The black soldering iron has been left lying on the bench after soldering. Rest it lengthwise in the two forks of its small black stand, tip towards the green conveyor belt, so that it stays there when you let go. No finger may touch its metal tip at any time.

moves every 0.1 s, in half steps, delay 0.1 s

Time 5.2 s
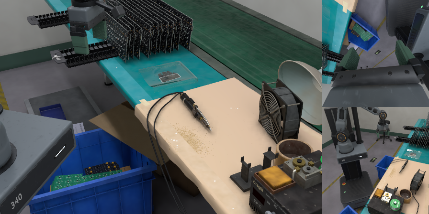C532 R448612511500600499468499405094e406524448

hold
R509502502500502500500
R522504505500504500492
R548512511500512500500
R574520516500520500493
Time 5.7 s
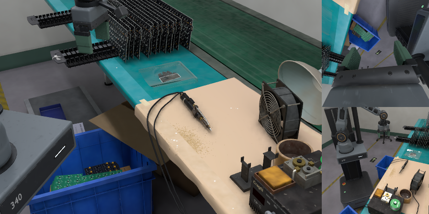C532 R451613512500600499466499406086e407524449

R593530521500530500500
R600538522500538497492
R600544522500542497500
R599548521500544497493
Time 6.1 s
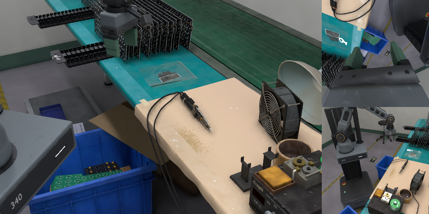C532 R470620516500600499445499417071e418530458

R596554521500546497500
R593558521500548497493
R589564521500546497500
R587574519500544497493
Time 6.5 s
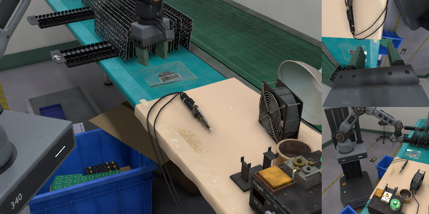C532 R490631521500600498421499439057e433542467

R580582519501540498500
R574588516501536498500
R561584513500526497500
R545576511500514497500
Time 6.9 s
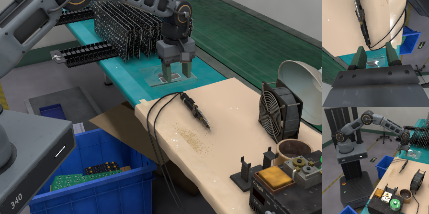C532 R506649524500600497407499463050e446560474

R528558507
R515538504501502498497
R506520502500500500497
hold
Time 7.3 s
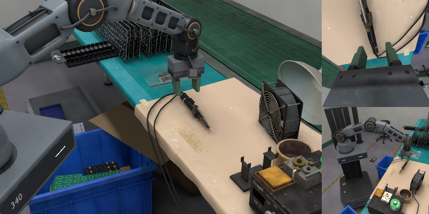C532 R511659526501600497406500467050e451573477

hold
hold
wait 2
R506514502501500498493
R510530503501500498485
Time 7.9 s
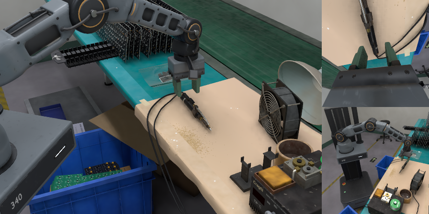C532 R511660526501600497406500466047e451574477

R510542503
R506544502
R502538501
R502528501
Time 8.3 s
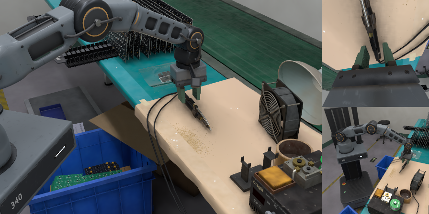C532 R513667526501600497406500466032e453580478

R500520500
R500512500
hold
R500500500
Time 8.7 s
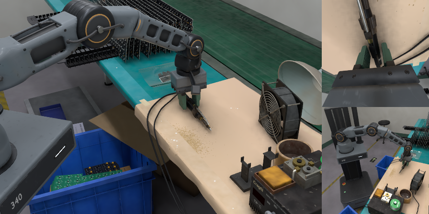C532 R513672526501600497406500466032e454584479

R500500500500498500468
hold
R500500500500500500500
hold
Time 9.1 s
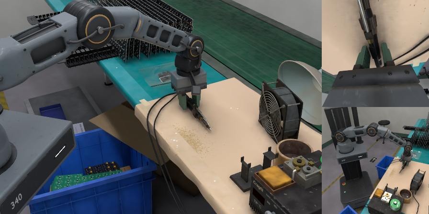C532 R513672526501600497406500466032e454584479

hold
hold
hold
hold
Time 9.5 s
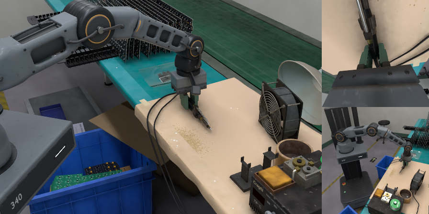C532 R513672526501600497406500466019e454584479

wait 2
R501488498
R502472494
R508450481
R514434460
R530428431
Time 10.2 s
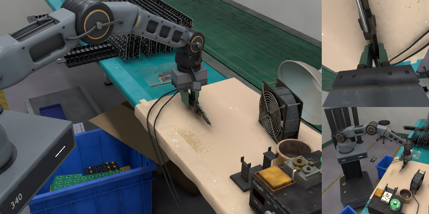C532 R513667525501600498406500466019e453580478

R539434408
R547446391
R549458385500498500500
R548470387500486500500
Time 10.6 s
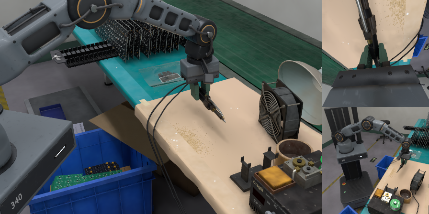C532 R521654508501600498406501466019e455567468

R546478393498472499500
R539486411500456497500
R535490425501444498500
R530492434501438498500
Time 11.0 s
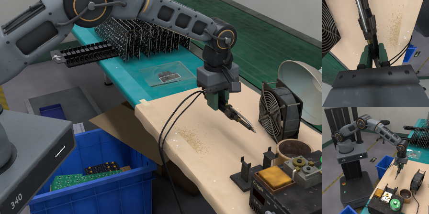C532 R531649486502600499414501449019e458562456

R526496439501436498500
R524496445501436498500
R524498445503436500500
R525498443503434500500
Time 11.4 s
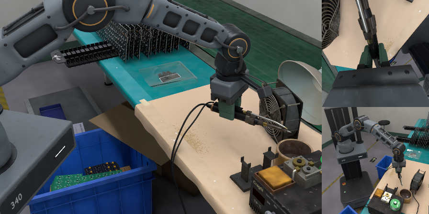C532 R536648473503600502445503416019e461562450

R524500445503436500500
R524500445503436500500
R524502445503436500500
R525504440503438500500
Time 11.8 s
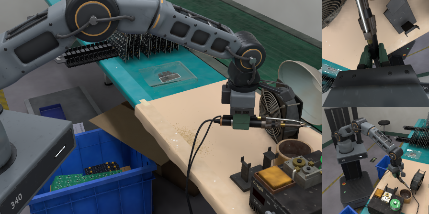C532 R542648460500600506495506400019e465567442

R525508438500440500500
R525510440500448500500
R520510450502460501500
R515510463500474500500
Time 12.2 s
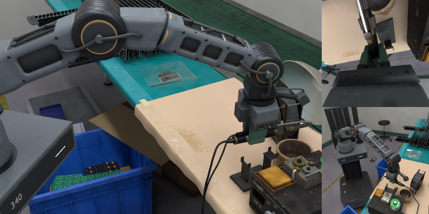C532 R547650449498600507531507405019e468572437

R510508475500484500500
R506504489
R503502497500498500500
hold
